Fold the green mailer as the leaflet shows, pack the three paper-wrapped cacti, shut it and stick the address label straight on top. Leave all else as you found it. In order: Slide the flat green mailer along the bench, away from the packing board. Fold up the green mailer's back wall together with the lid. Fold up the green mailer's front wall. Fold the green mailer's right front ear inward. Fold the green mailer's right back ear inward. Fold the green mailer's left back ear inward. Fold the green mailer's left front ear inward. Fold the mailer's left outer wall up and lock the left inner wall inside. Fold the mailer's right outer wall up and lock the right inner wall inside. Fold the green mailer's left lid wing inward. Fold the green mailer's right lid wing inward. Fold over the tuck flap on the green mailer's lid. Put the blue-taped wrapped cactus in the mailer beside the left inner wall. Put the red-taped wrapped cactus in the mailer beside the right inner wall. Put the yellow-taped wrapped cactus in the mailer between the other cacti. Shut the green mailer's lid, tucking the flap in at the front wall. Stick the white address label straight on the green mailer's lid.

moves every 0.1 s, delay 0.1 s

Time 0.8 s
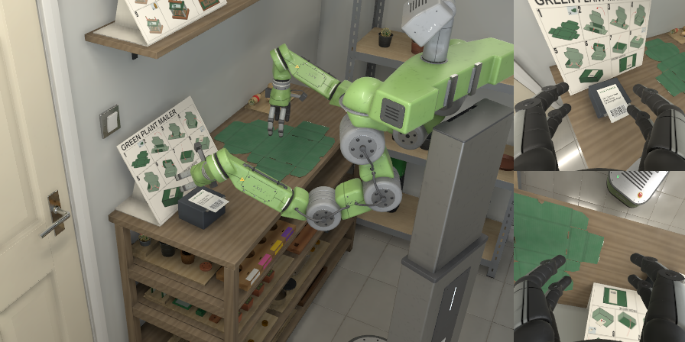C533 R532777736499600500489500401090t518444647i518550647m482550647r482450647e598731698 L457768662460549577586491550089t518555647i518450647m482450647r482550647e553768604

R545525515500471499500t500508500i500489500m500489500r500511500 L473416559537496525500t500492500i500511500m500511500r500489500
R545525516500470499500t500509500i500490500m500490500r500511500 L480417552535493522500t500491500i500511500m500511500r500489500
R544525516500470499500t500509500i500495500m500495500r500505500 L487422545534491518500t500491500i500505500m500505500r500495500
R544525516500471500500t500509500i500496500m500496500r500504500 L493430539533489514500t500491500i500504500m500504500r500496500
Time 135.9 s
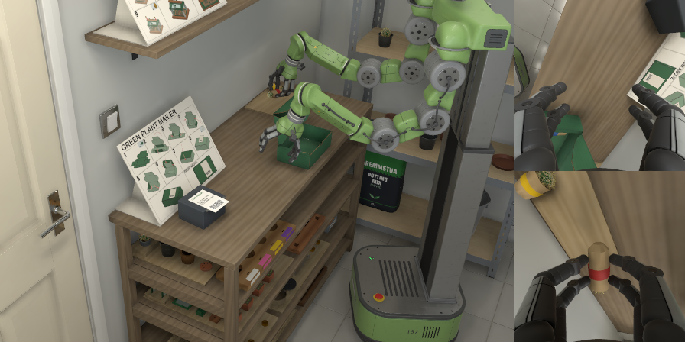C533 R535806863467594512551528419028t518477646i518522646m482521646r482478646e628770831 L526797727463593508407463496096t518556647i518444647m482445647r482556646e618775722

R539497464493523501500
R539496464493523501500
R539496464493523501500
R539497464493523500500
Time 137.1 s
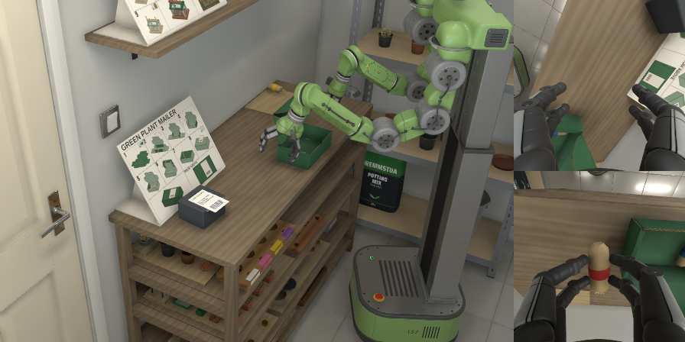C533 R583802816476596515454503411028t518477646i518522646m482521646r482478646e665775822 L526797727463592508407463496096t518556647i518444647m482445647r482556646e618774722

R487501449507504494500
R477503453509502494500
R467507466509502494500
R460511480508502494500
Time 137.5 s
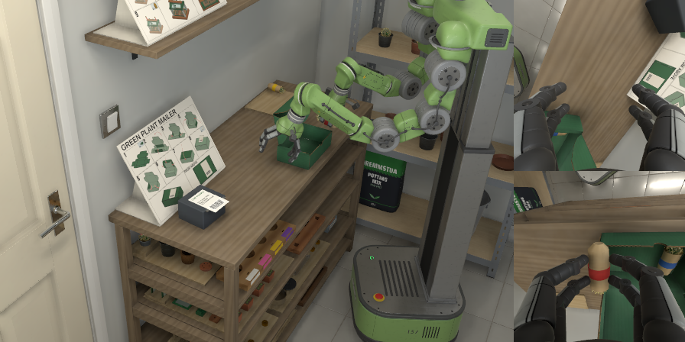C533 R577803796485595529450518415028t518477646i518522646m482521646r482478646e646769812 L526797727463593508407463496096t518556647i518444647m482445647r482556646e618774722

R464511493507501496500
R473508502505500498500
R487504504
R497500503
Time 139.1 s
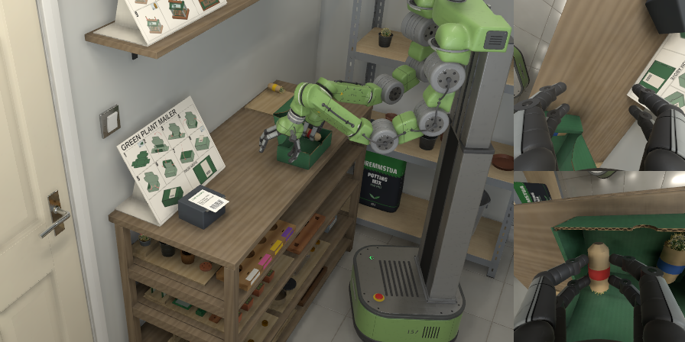C533 R563816794491592538450529418028t518477646i518522646m482521646r482478646e635772807 L526797727463592508407463496096t518556647i518444647m482445647r482556646e617776722

R503518505
R503512504
R502506502
hold
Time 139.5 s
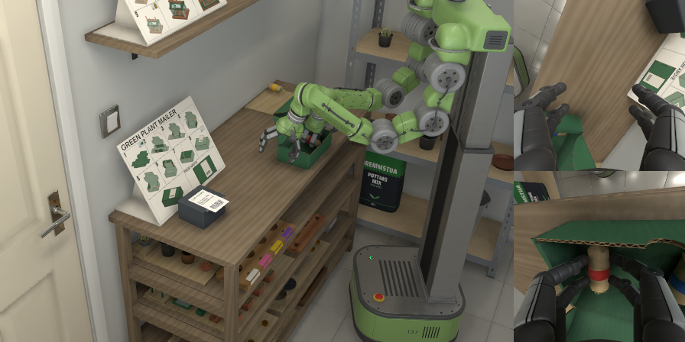C533 R564823796491592538450529418028t518477646i518522646m482521646r482478646e637777808 L526797727463593508407463496096t518556647i518444647m482445647r482556646e617776722

hold
hold
Rt500505499i500494498m500493498r500507498
R502503500t500501500i500500501m500499500r500501500
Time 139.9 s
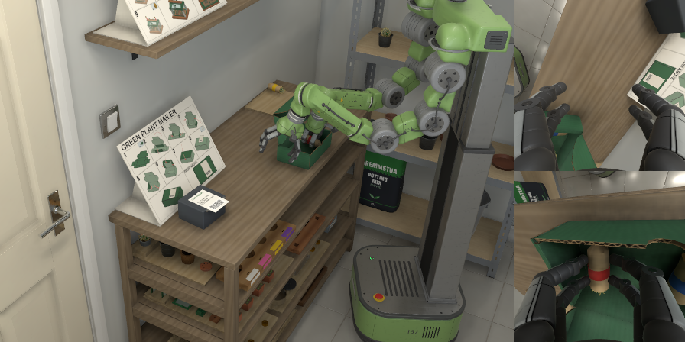C533 R564823796491592538450529418029t518477646i518521646m482521646r482478646e637777808 L526797727463592508407463496096t518556647i518444647m482445647r482556646e617776722

Rt500499500i500501500m500501500r500499500
R502502500t500499500i500502500m500502500r500498500
R501501499t500498500i500502500m500502500r500498500
R501497498t500498500i500503500m500503500r500497500
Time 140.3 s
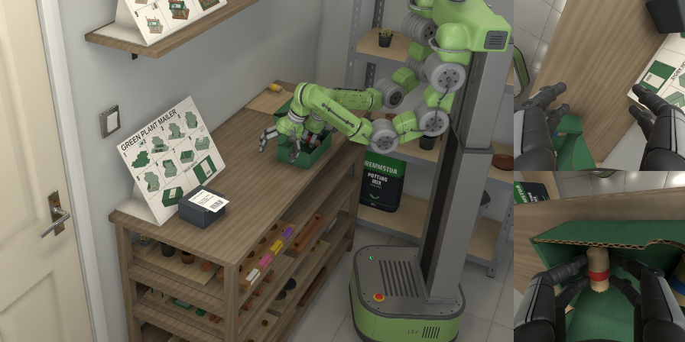C533 R564824796491592538450529418033t518474647i518523646m482522647r482477646e636777808 L526797727463593508407463496096t518556647i518444647m482445647r482556646e617776722

R501485496t500492500i500509500m500510500r500491500
R502473494t500487500i500514500m500515500r500486500
R510464491500500499500i500513500m500514500r500487500
R519462493499500498500i500509500
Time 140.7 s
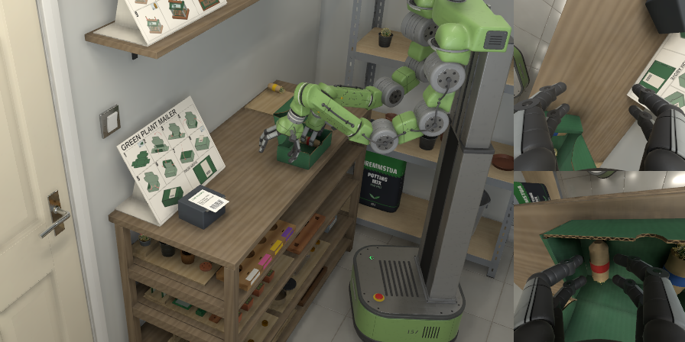C533 R564818794491592538450529418049t518466647i518531646m482531647r482469647e636774807 L526797727463593508407463496096t518556647i518444647m482445647r482556646e617776722

R525470511499501497500
R527481531499501497500m500502500r500498500
R525488543499501496500
R522492547499501496500
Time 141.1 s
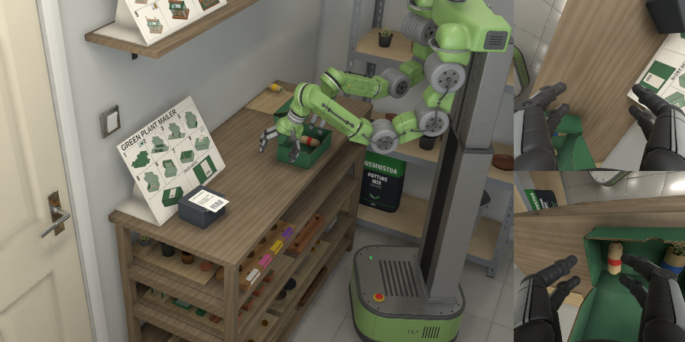C533 R573805798494593536451529418063t518460647i518539646m482539647r482461647e643766811 L526797727463593508407463496096t518556647i518444647m482445647r482556646e617776722

R516494549500501497500e518500515
R508496550500501498500e511506511 Le499500500
R496498550499502500500
R487500549498502502500
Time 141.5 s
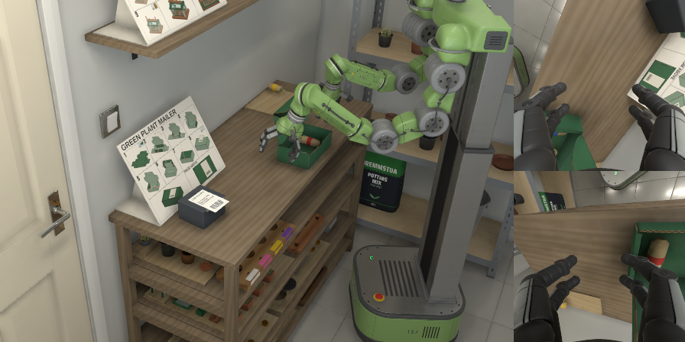C533 R579803819498594534451529418063t518460647i518540646m482540647r482460647e651766818 L526797727463593508407463496096t518556647i518444647m482445647r482556646e617776722

R481502548498502503500
R479502548498502503500
R478502547498502503500e481504509
R478502547498502504500
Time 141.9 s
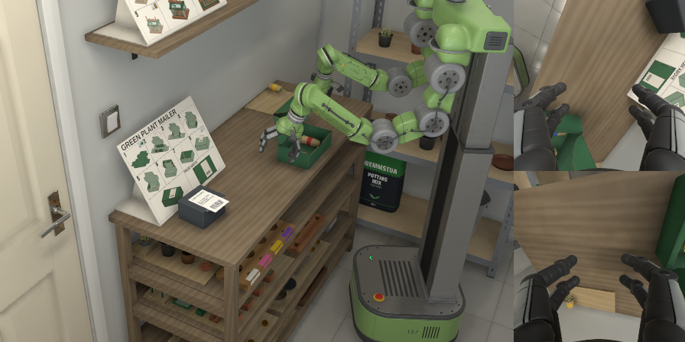C533 R570803842496595530447523418063t518460647i518540646m482540647r482460647e644771822 L526797727463592508407463496096t518556647i518444647m482445647r482556646e617776722

R478502547498502505500
R477502547498502504500
R477502546498502504500
R477502546498501504500
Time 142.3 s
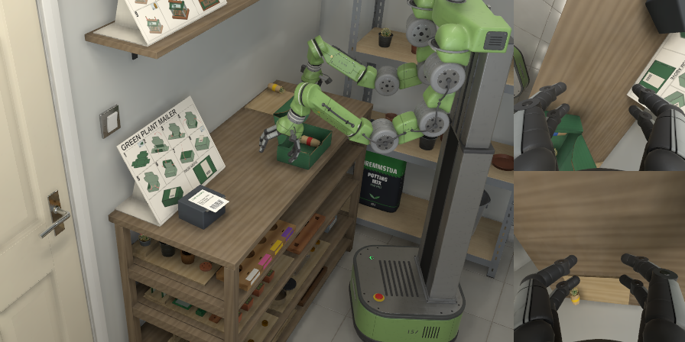C533 R561805859493596527444518419063t518460647i518540646m482540647r482460647e636772827 L526797727463592508407463496096t518556647i518444647m482445647r482556646e617776722

R478502547498501505500
R478502547498502505500
R478502546498502504500
R478501546498502504500
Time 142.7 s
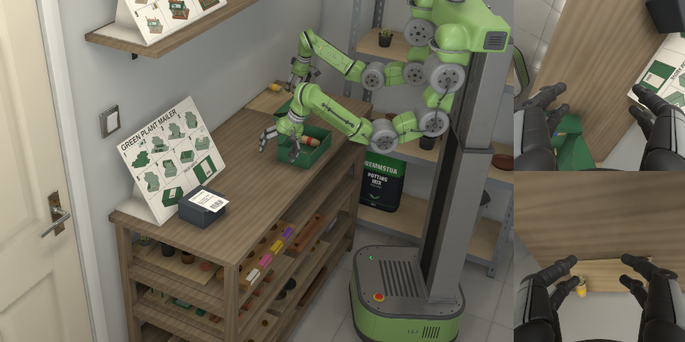C533 R551806879488597523441512420063t518460647i518540646m482540647r482460647e625771836 L526797727463592508407463496096t518556647i518444647m482445647r482556646e617776722

R478501547498502505500
R478502547498502505500
R477502546498502505500
R478501544498502504500
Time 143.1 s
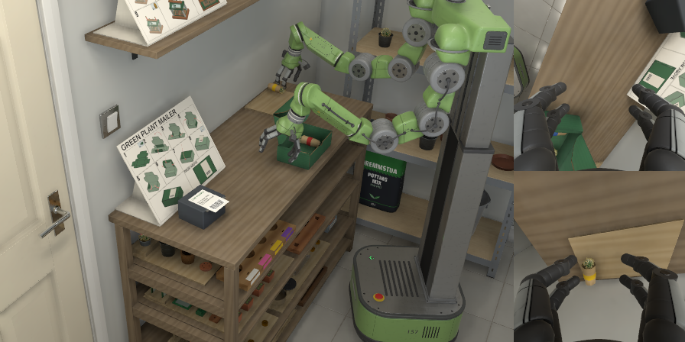C533 R539807901484597519438505421063t518460647i518540646m482540647r482460647e612764852 L526797727463592508407463496096t518556647i518444647m482445647r482556646e617776722

R483500536499501504500
R489499526499501504500
R495499513
R499498504
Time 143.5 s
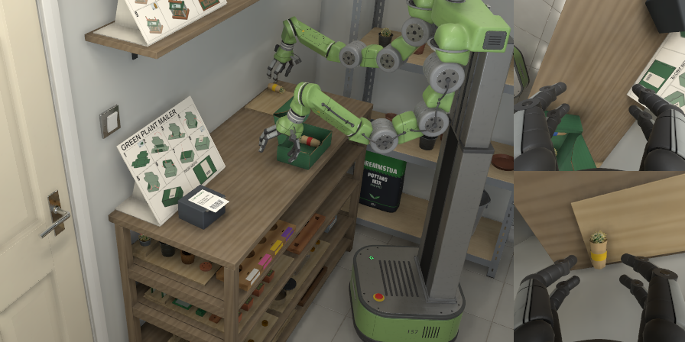C533 R532808914481597516437500422063t518460647i518540646m482540647r482460647e607758860 L526797727463593508407463496096t518556647i518444647m482445647r482556646e617776722

hold
hold
hold
hold
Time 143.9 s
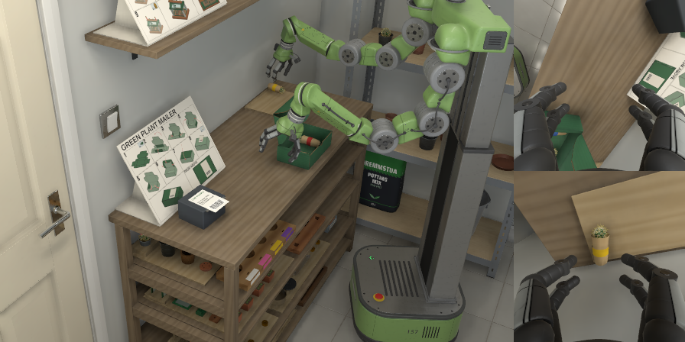C533 R532808916479596516437500422063t518460647i518540646m482540647r482460647e607757860 L526797727463593508407463496096t518556647i518444647m482445647r482556646e617776722

hold
R501499498
hold
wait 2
R501514497t500506500i500494500m500494500r500506500
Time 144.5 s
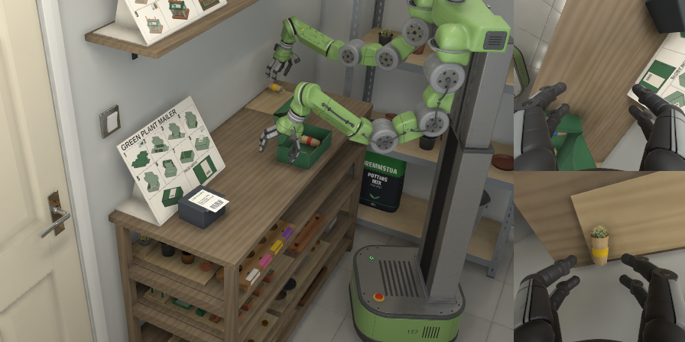C533 R532808916479596516437500423063t518460647i518540646m482540647r482460647e607757860 L526797727463593508407463496096t518556647i518444647m482445647r482556646e617776722

R501529496t500511500i500489500m500489500r500511500
R501533496t500508499i500488499m500488499r500512499
R501527498t500501500i500499500m500499500r500501500
R501515499t500502500i500498500m500498500r500502500
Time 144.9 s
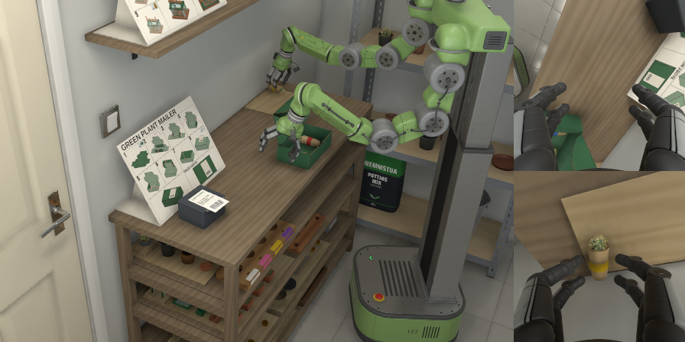C533 R531820915480597516437500422044t518469646i518530646m482530646r482470646e608761859 L526797727463593508407463496096t518556647i518444647m482445647r482556646e617776722

R501504499t500510498i500487497m500487497r500513497
Rt500502500i500498500m500498500r500502500
Rt500506499i500492499m500491498r500509498
Rt500496501i500506501m500506501r500494501
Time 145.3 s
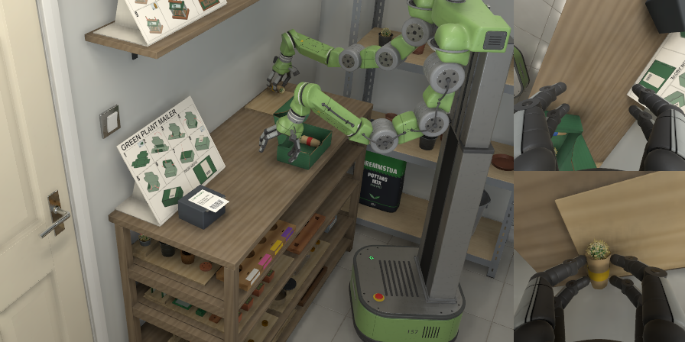C533 R531823914479596516437500423035t518473646i518525645m482524646r482476645e608762859 L526797727463593508407463496096t518556647i518444647m482445647r482556646e617776722

Ri500504501
R501498499
Rr500498501
R502498499
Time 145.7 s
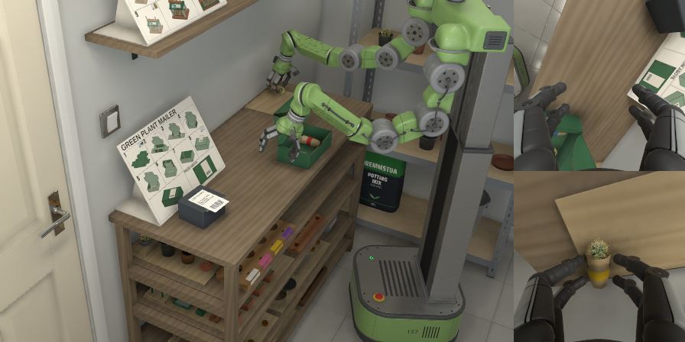C533 R531822914479596516437500423042t518471646i518528646m482529646r482471646e608762859 L526797727463593508407463496096t518556647i518444647m482445647r482556646e617776722

R502498499
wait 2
R501501499t500505500i500496500m500496500r500505500
R501503499
Rt500505500i500495500m500496500r500505500
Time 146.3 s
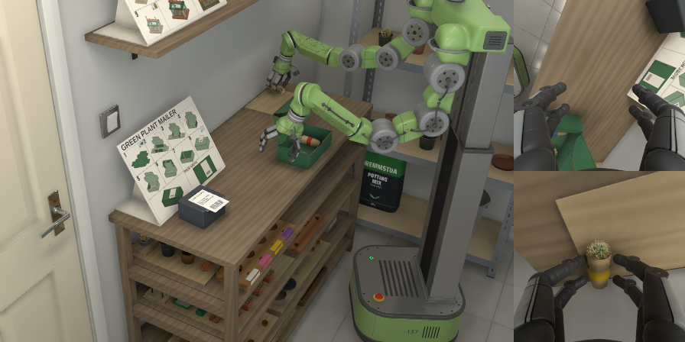C533 R532823915480597516437500423035t518474646i518526646m482526646r482475647e608762859 L526797727463593508407463496096t518556647i518444647m482445647r482556646e617776722

Rt500505500i500496500m500496500r500505500
Ri500496500m500496500r500505500
Rt500499500i500501500m500496500r500501500
Rt500503499i500495499m500496499r500504499
Rt500507498i500489497m500491498r500510497
Rt500510497i500485496m500488496r500514495
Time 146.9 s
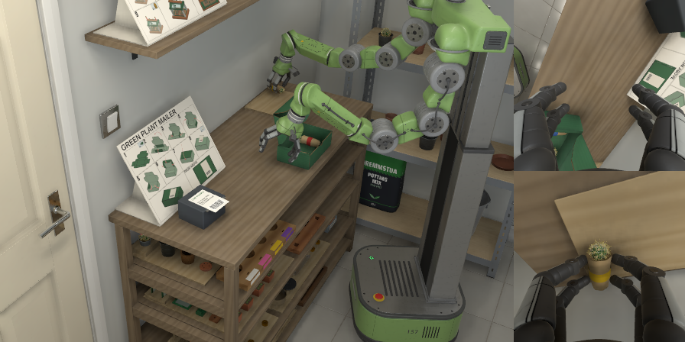C533 R532823915479596516437500423030t518477647i518524647m482524646r482478647e608762859 L526797727463593508407463496096t518556647i518444647m482445647r482556646e617776722

R501499499m500488496
R501496499
R501484498
R503470496
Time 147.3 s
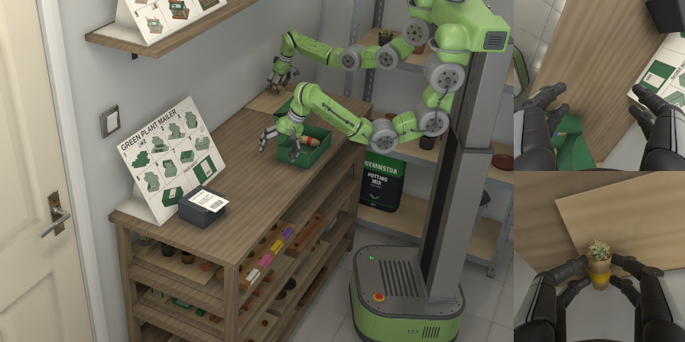C533 R531821914479596516437500423029t518478646i518523647m482523646r482478646e608762859 L526797727463593508407463496096t518556647i518444647m482445647r482556646e617776722

R508462486501499498500
R514463473502498497500
R521475461503498497500
R525488452503499496500
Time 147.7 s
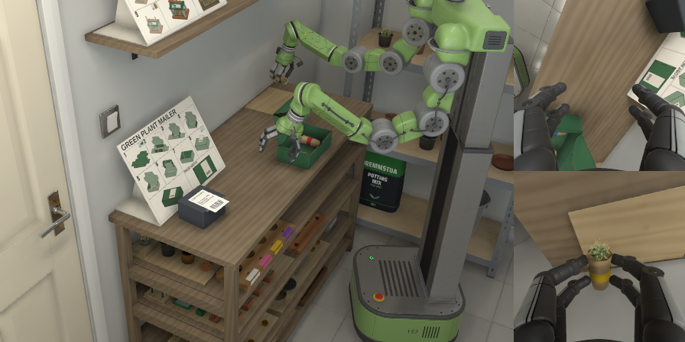C533 R537807904481596519439504421029t518478646i518523647m482523646r482478646e612764852 L526797727463593508407463496096t518556647i518444647m482445647r482556646e617776722

R526495450503499495500
R526496450503498495500
R526497450502498496500
R526498450502498496500
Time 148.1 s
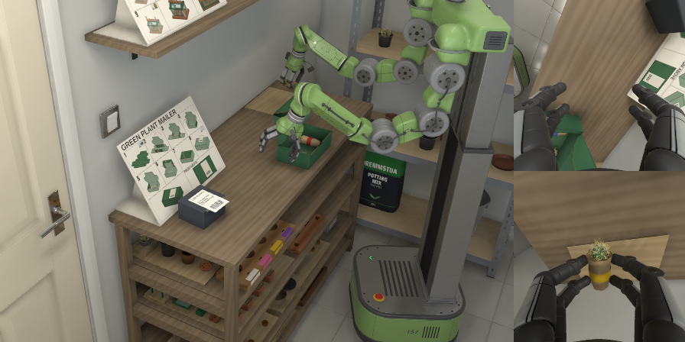C533 R547805886486596523440510420029t518478646i518523647m482523646r482478646e620770842 L526797727463593508407463496096t518556647i518444647m482445647r482556646e617776722

R526498450502498495500
R526498450502498495500
R526497450503498496500e525498478 Le499501500
R526497451503498496500
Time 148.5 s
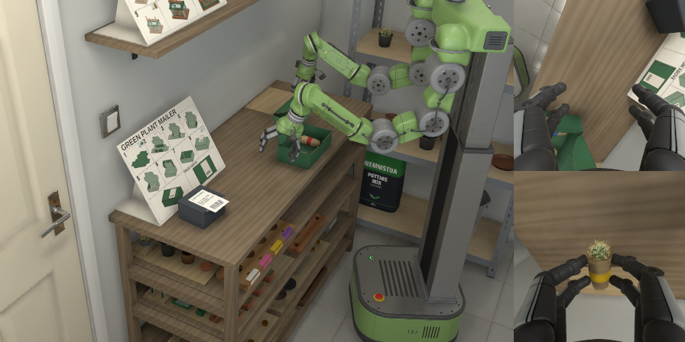C533 R559804862490596527444517419029t518478646i518523647m482523646r482479646e635773828 L526797727463593508407463496096t518556647i518444647m482445647r482556646e617776722

R526498451502499495500
R527499451502499495500
R526498450503498496500
R526498450503498496500
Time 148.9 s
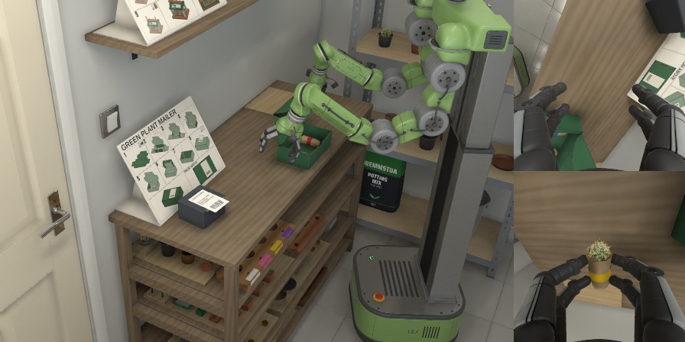C533 R571803841495595532447524419029t518478646i518523647m482519645r482482645e646772821 L526797727463593508407463496096t518556647i518444647m482445647r482556646e617776722

R526498451502498496500t501509497i500486495m500494498r500507498
R524498450502498496500
R517498448500499498500
R509499447497499501500
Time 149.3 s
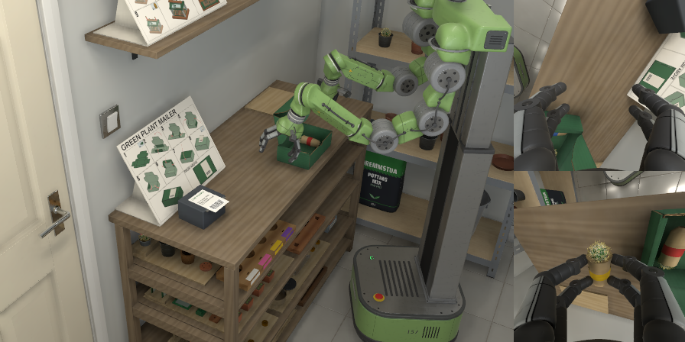C533 R579802822497594535450529418029t519478646i518523646m482519645r482482645e651768819 L526797727463593508407463496096t518556647i518444647m482445647r482556646e617776722

R500500447494498504500
R493501447493498506500
R485503450492499507500e485507487
R478504454492499507500e481507486 Le499500500
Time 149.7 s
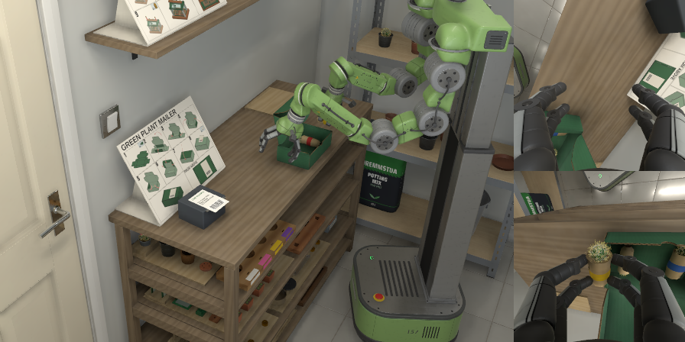C533 R578802799490596528450519415029t519478646i518523646m482519645r482482645e649768815 L526797727463593508407463496096t518556647i518444647m482445647r482556646e617776722

R468508465491498507500
R460511476491498507500e475513488 Le499499500
R462510487493499507500
R472507493495499506500
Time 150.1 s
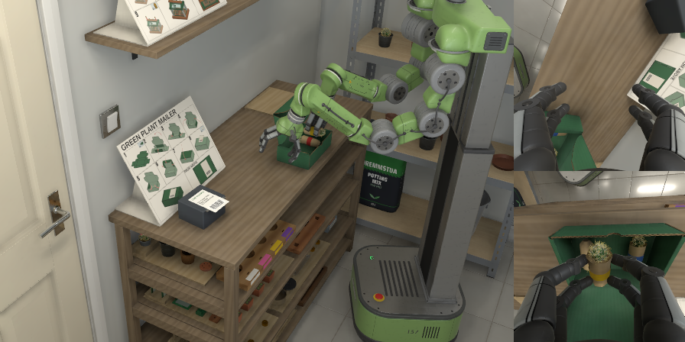C533 R563806785481597517451505413029t519478646i518523646m482519645r482482645e640772809 L526797727463593508407463496096t518556647i518444647m482445647r482556646e617776722

R486503497
hold
R501499501499500501500
R501500501
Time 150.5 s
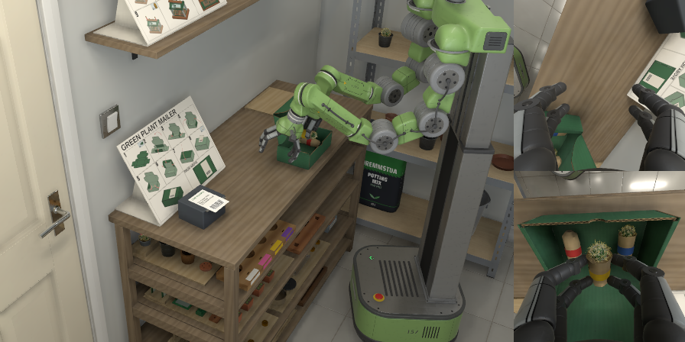C533 R557808783477596513451501413029t519478646i518523646m482519645r482482645e636775808 L526797727463592508407463496096t518556647i518444647m482445647r482556646e617776722

hold
R500501500i501486495m501495499r501506498
R501506500
R501512500
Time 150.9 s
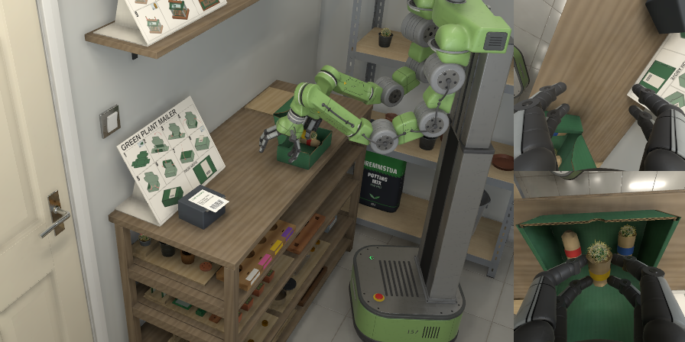C533 R557808784477596513451500413029t519478646i518523646m482519645r482482645e636775808 L526797727463593508407463496096t518556647i518444647m482445647r482556646e617776722

R501518499t499510497m501495499r501506499
R501521499
R501523500
R501523500
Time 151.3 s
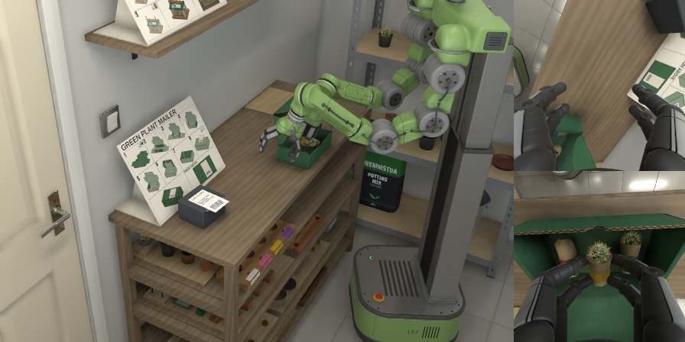C533 R557818783477597513451500413029t518478646i518523646m482519645r482482646e637780809 L526797727463592508407463496096t518556647i518444647m482445647r482556646e617776722

R501518500
R501512500
R501506500
R501504501
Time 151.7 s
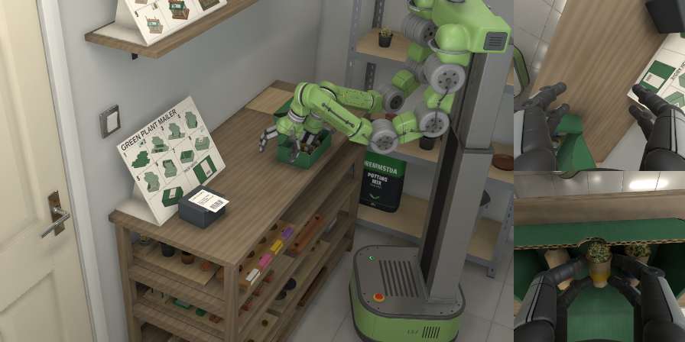C533 R557823783477596513451500413029t518478646i518523646m482519645r482482646e638782809 L526797727463592508407463496096t518556647i518444647m482445647r482556646e617776722

hold
hold
Rt500505498i500493498m500497499r500503499
R501502501t500501500i500500501m500500501r500501500
Rt500499500i500501500m500501500r500499500
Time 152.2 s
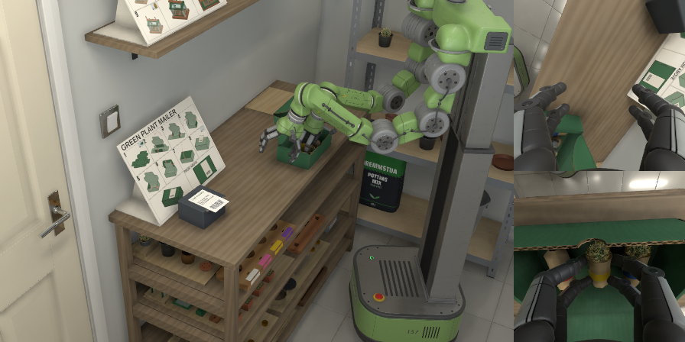C533 R557824783476596513451500413030t518477646i518524647m482519645r482482645e638782809 L526797727463592508407463496096t518556647i518444647m482445647r482556646e617776722

R501501501t500498500i500501500m500502500r500498500
R501500501i500502499m500503500r500497500
R501497501t500498500i500503500m500504501r500496501
R501485501t500495500i500507500m500508501r500490501
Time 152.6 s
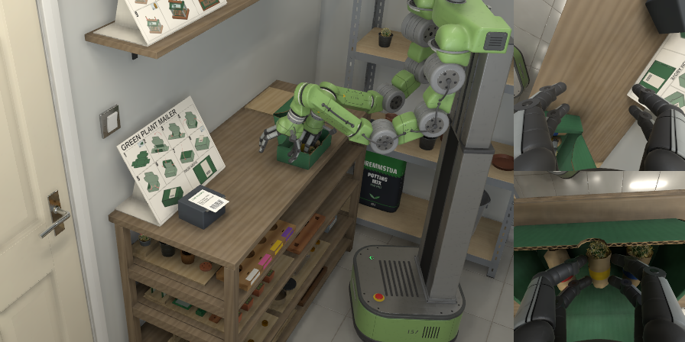C533 R557823783477596513451500413035t518475647i518526646m482522645r482479646e638782809 L526797727463593508407463496096t518556647i518444647m482445647r482556646e617776722

R503472500501499500500i500505500
R510461496505492503500i500502500
R516455494509485505500m500503500
R515453496513477505500
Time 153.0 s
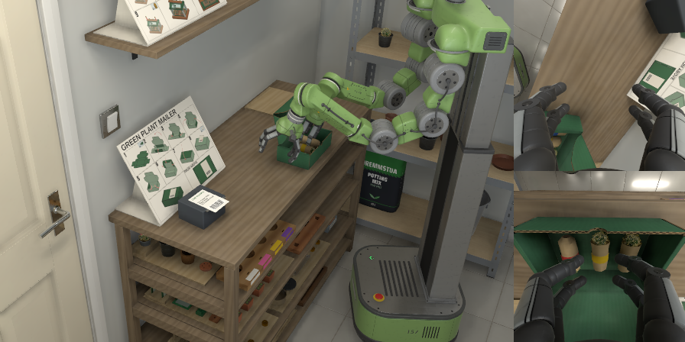C533 R560808782471594516461504408044t518470647i518530646m482529646r482471646e640777808 L526797727463593508407463496096t518556647i518444647m482445647r482556646e617776722

R510452500516470503500
R505453504517466499500e505471500 Le499501500
R502455506518464495500
R499456508519462493500e495477497
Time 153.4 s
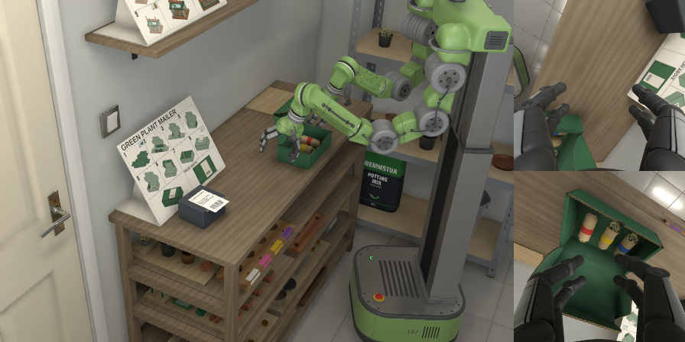C533 R562790782462590521502524403043t518470647i518530646m482530646r482470646e643769808 L526796727463592508407463496096t518556647i518444647m482445647r482556646e617776722

R496458510517462492500e490483496 Le500502500
R484465516510465488500
R472475522503469483500
R463485526498473480500
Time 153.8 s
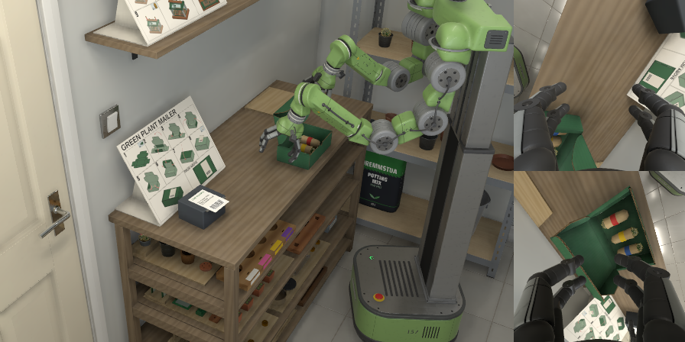C533 R557774788465592518556536425043t518470647i518530646m482530646r482470646e639758808 L526797727463592508407463496096t518556647i518444647m482445647r482556646e617776722

R460494527496476479500
R466502523496480482500
R476506516496485486500
R489505508498492493500e478494504
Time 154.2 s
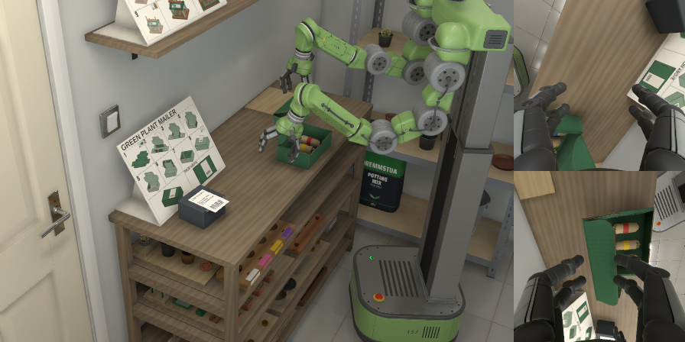C533 R542773798490599506584512447043t518470647i518530646m482530646r482470646e620742810 L525797727463593508407463496096t518556647i518444647m482445647r482556646e617777722

R499501502499497499500
hold
hold
hold
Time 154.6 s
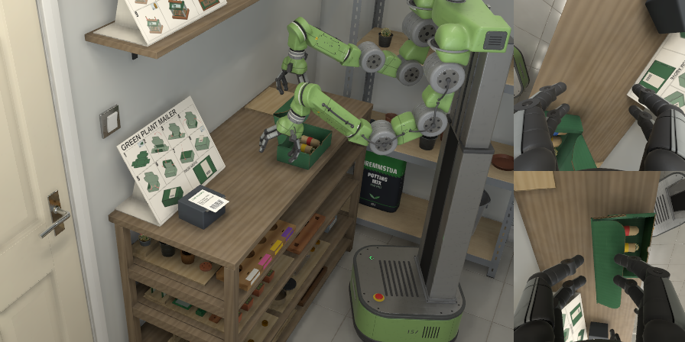C533 R541773799493600504587508452043t518470647i518530646m482530646r482470646e615741811 L526797727463592508407463496096t518556647i518444647m482445647r482556646e616777722

hold
R500501501
R500501502
hold
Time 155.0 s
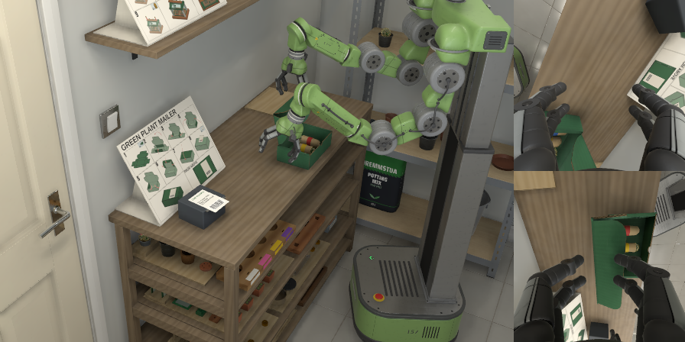C533 R540774799493600504587508452043t518470647i518530646m482530646r482470646e615741811 L526797727463593508407463496096t518556647i518444647m482445647r482556646e616777722

hold
R502500500
hold
R502503500500500499500t500504500i500496500m500497500r500503500
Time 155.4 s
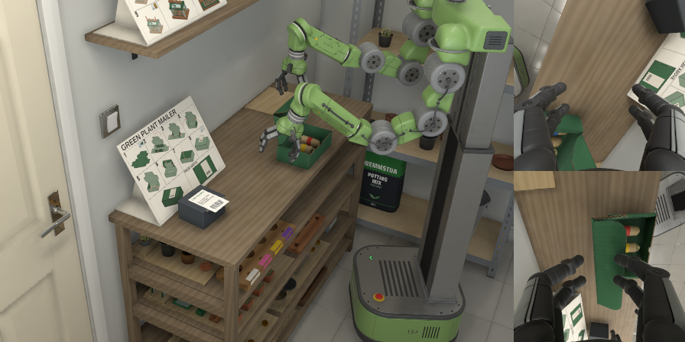C533 R540774799493600504587508451043t518470647i518530646m482530646r482470646e615741811 L526797727463592508407463496096t518556647i518444647m482445647r482556646e616777722

R503512499498500496500t500505500i500495500m500496500r500505500
R506519498496500494500t500505500
R508517497t500505500i500495500m500496500r500504500
R512512495500500500500m500496500r500504500
